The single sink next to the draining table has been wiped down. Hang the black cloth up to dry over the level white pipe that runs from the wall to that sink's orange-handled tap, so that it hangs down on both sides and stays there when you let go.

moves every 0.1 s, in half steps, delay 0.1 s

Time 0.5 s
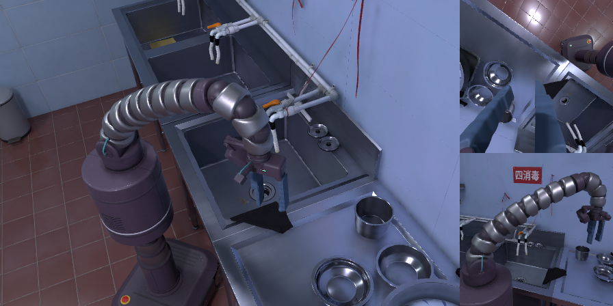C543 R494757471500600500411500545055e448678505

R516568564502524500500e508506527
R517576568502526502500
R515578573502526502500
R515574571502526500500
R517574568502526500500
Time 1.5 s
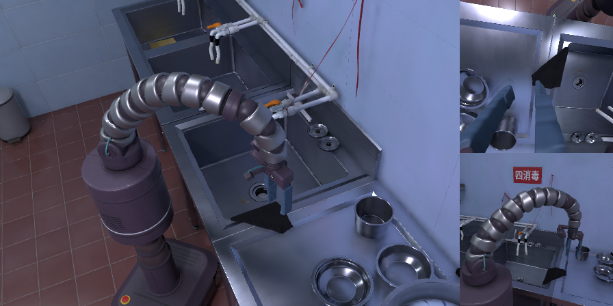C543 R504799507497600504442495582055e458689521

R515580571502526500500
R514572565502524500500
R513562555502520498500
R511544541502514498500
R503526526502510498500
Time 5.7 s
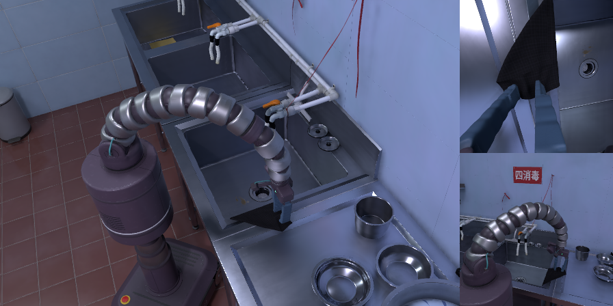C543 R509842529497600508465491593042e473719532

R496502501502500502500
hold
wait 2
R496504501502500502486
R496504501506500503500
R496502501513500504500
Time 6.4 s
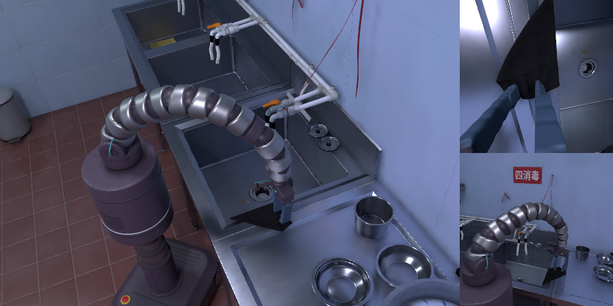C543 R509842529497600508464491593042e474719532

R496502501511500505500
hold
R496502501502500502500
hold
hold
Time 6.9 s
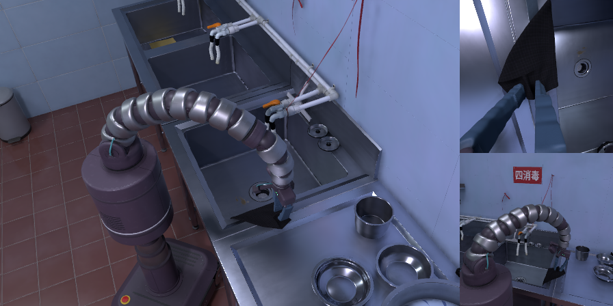C543 R509842530495599515465484592028e474721529

hold
R496502499500500500472
hold
hold
hold
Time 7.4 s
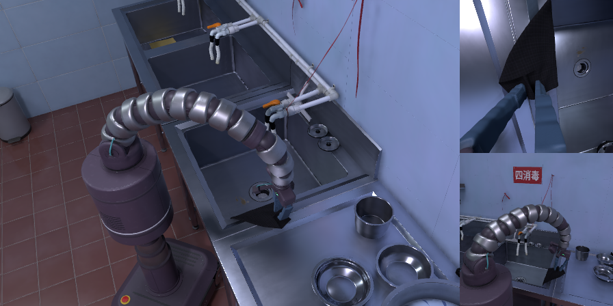C543 R509842529495599515465484592018e474721528

hold
hold
hold
R496490501
R496478502498500498500
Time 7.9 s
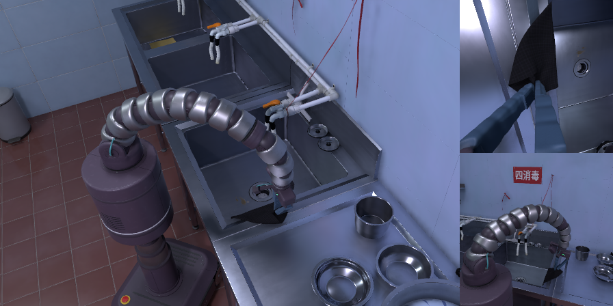C543 R509842530495599515465484592002e474721528

R495454505498500496500
R497430504497500494500
R499404506499502492500
R497396508499502492500
R499390508497500492500
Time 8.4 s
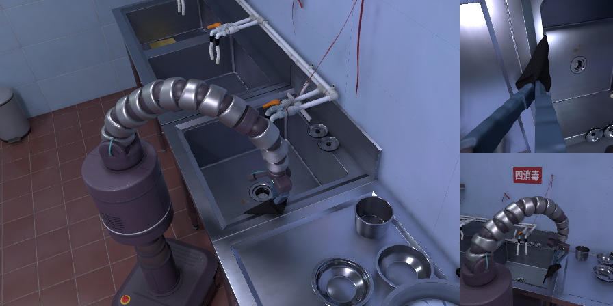C543 R508825531501599513464488593002e468707530

R499390510497500492500
R496392517497500492500
R497390521499500490500
R497394527499500490500
R496392535497500490500
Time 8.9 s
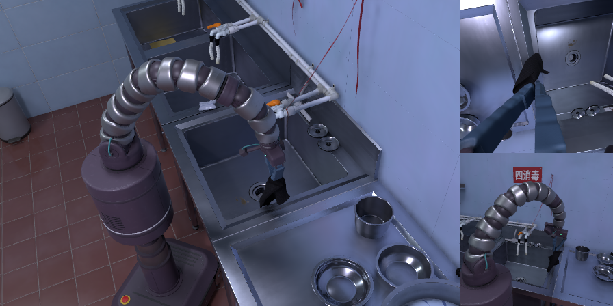C543 R508796536511599510464495593002e455684534

R494400543497502490500
R492402549499502490500e454438548
R491404556499500490500
R492410562499500492500
R491414570501500492500
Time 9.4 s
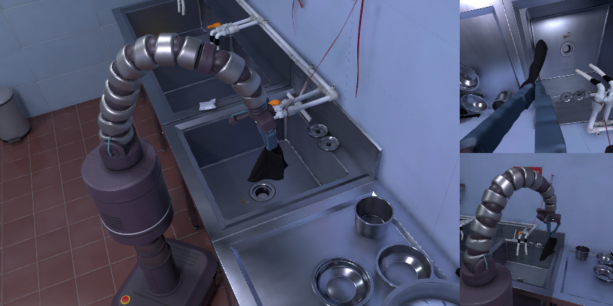C543 R506770548521598506465502594002e440665547

R489420574501502492500
R488426580501502492500
R487430586501500492500
R487436588501500492500
R488440590501502492500
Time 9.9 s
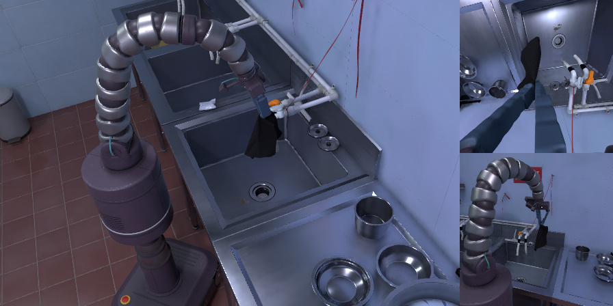C543 R503751570529596505466505594002e426654563

R488444594501502492500e463482569
R488448594501500492500e465486569
R496450595501500492500e472492564
R504452596501500492500e482498561
R519458596503500490500e496504559
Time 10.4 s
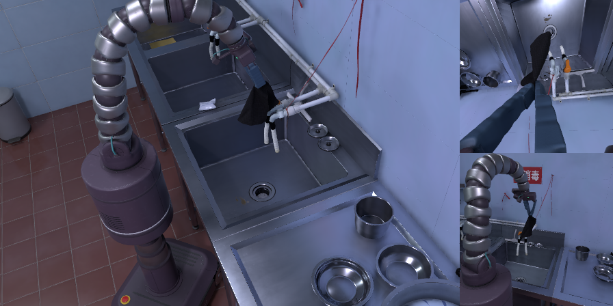C543 R501736595537593503469509595002e416650582

R532462593502502488500
R548468589500502488500
R561476583500500488500
R576486571502500488500
R588494559502500486500
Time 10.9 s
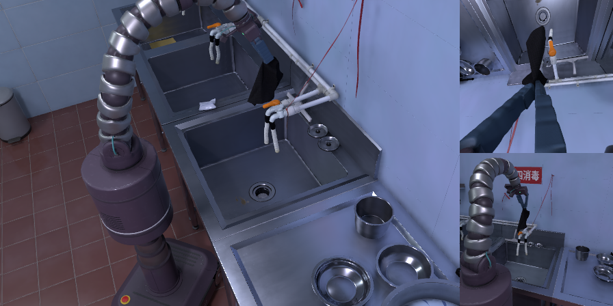C543 R513728620545589501471513595002e420654598

R595500550502500486500
R598504544502500486500
R595508534502500488500
R592512528503500490500e582562513
R586510523503500490500e571558521
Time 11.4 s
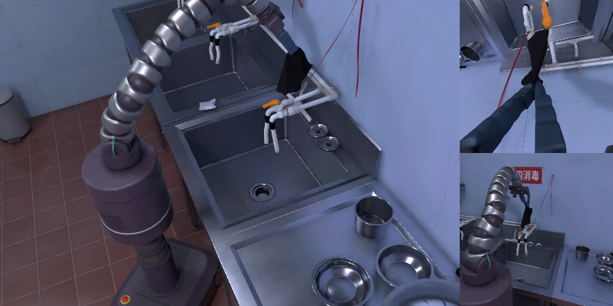C543 R538729633553585501474515595002e443669603

R571512519499502490500e560566526
R558504513499502490500e552566528
R541502507e540560527
R524502501e525548521
R510500497498502496500e509528511
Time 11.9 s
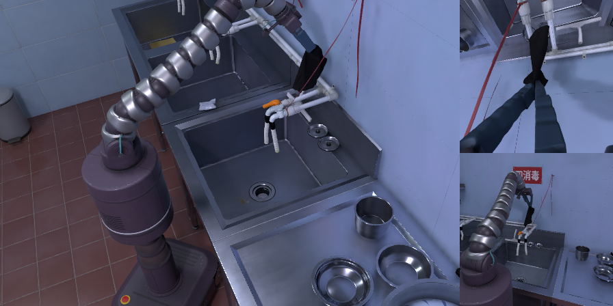C543 R554732638557582502475515596002e460686610

Re502514504
hold
R495500495
hold
R496498497
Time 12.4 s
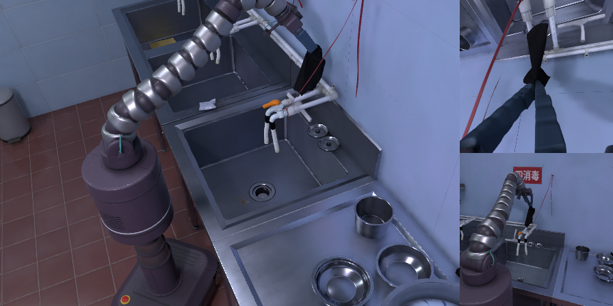C543 R555732637558581501476517596002e461688611

hold
hold
R494496497
R493496495
hold
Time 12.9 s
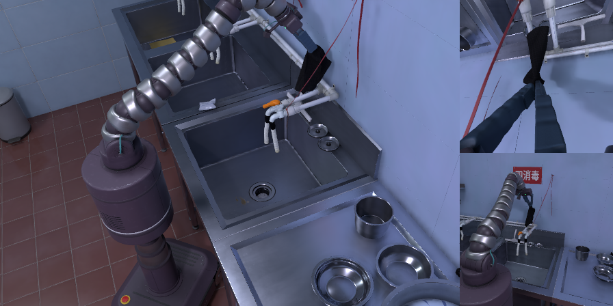C543 R555733637558581500476517596002e461688611

hold
hold
hold
hold
hold
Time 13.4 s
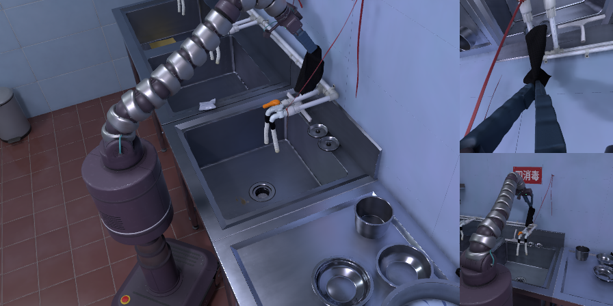C543 R555732637558581501476517596002e460687610

hold
hold
hold
hold
hold
